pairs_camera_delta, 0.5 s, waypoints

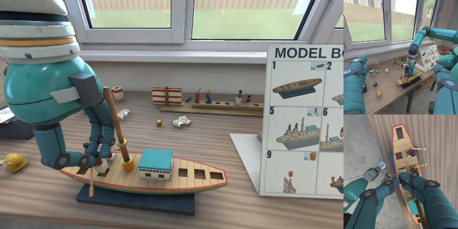R -128 64 214, -3 82 56, 29 -53 79, 2, tips 0 -10 146, 12 8 147, -12 10 147. L -391 -92 -119, 63 -32 70, 77 35 -53, 126, tips 0 75 145, 12 -74 147, -12 -74 147. Base. Head -20 33. Camera 290, 0 -84 -55

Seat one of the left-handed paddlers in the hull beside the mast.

R: position x=-1 y=+8 z=+5 rotation rx=+0.1 ry=+0.0 rz=-0.4 grip=-2 thumb thumb_x=+0 thumb_y=+2 thumb_z=+0 index index_x=+0 index_y=-2 index_z=+0 middle middle_x=+0 middle_y=-1 middle_z=+0 | L: position x=+0 y=+0 z=+0 rotation rx=-0.1 ry=+0.0 rz=+0.1 | base forward=+0 left=+0 turn_left=+0.0 | head pan=+0.7 tilt=-0.2
